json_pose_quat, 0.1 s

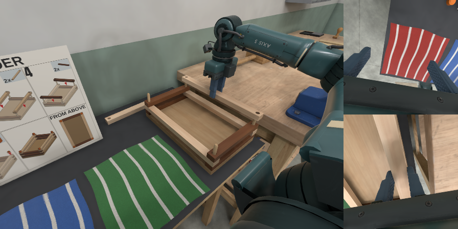R 406 -507 115, 0 0 -100, -1 -100 0, 25. L 437 465 211, 0 0 -100, 0 -100 0, 110. Base. Head -39 38. Camera 97 -54 425, 61 -50 -61, -63 -78 0
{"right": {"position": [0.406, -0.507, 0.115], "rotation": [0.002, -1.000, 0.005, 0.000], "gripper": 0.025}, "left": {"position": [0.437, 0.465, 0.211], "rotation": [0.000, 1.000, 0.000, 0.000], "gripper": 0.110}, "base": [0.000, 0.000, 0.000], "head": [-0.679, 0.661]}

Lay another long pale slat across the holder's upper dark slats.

{"right": {"position": [0.406, -0.507, 0.106], "rotation": [0.003, -1.000, 0.007, -0.001], "gripper": 0.017}}
